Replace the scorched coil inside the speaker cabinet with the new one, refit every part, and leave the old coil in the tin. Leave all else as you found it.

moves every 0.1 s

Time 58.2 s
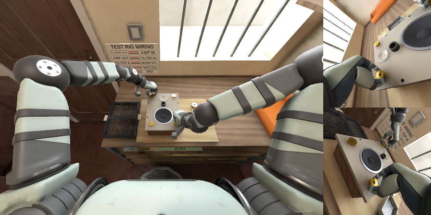C555 R520626313500600500459500591010t513524604i513555605m505536556r492534550e581532292 L488625362500600499412500453009t512476604i513444605m505463556r492466550e430541302 E500555

R501499499500462500500m500500498r500500498 L500499499501463501500m500500498r500499498
R501499499500460500500 L500499499500462501500
R501499499500456500500 L500500499500458500500
R501500498500451499500m500501499r500501499 L500499499501452500500m500499499r500499499
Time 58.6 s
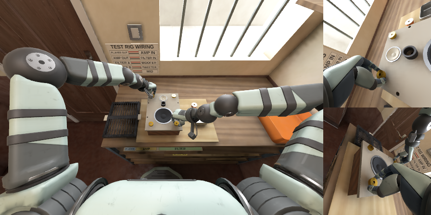C555 R520626313500600500416500554009t514524604i513555606m505536554r492534548e601544286 L488625362500600499452499413009t512476604i513444605m505463554r491465548e434536300 E500555

R501500498500449500500e502509503 L500499500501450501500
R501500498500448500500 L500499500500449501500
R501500498500448500500 L500499499500448500500
R500500498500448499500r500501499 L500499499501448500500
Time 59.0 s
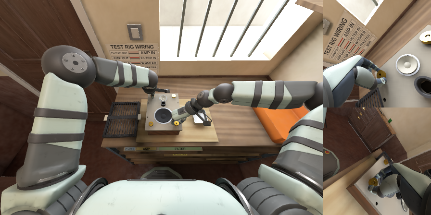C555 R520626313499600501402499482010t512524604i513556606m505537553r492535548e598546289 L488626362500600499524499403010t513476604i513444605m505462553r491464548e453536302 E500555

R500500498500449499500e457488524 L500500499501449501500
R500499498500452499500 L500500499500452501500
R499498498500470499500 L500498498500470500500
R499497498500488499500 L500497498500488499500e516507497
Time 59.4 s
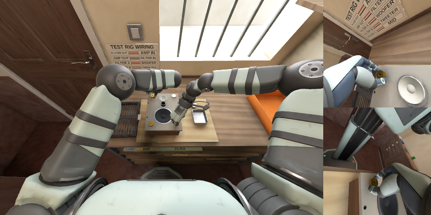C555 R520626313500600500431500427010t511524604i513556606m505537553r492536547e582540296 L488626362500600500576500435010t513476604i513444605m505462553r491464548e472547301 E500555

L499497498
R500497498 L500496498500500500500
hold
hold
